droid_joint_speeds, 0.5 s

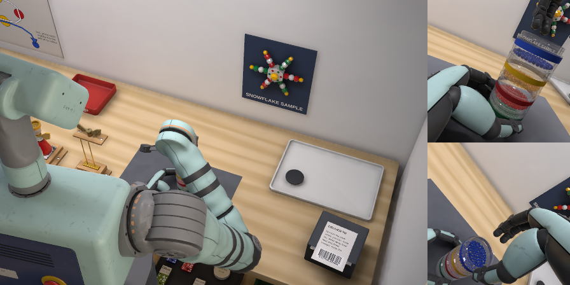R joints 24 24 -26 132 58 -135 92, 410 -148 132, 0 0 -100, 100 -4 0, 52, tips 14 6 105, 18 70 105, 3 71 106. L joints 14 4 -50 87 -27 -22 126, 405 -139 19, 18 -92 -34, -98 -19 -1, 43, tips 16 -12 104, 20 -67 105, 3 -68 105. Torso joints 280. Base. Camera -420 -426 1154, 65 16 -74, 23 -97 -1

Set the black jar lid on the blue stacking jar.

[-0.21, 0.58, 0.69, -0.38, 0.55, 1.18, -1.78, 0.22, -0.003, 0.000, 0.000, -0.002, 0.003, 0.000, 0.000, 0.003, -0.002, 0.00, 0.00, 0.00, -0.01, -0.01, 0.01, 0.00, 0.66, 0.000, 0.000, 0.000, 0.000, 0.000, 0.000, 0.000, -0.002, 0.001, 0.002, 0.000, 0.000, 0.000]
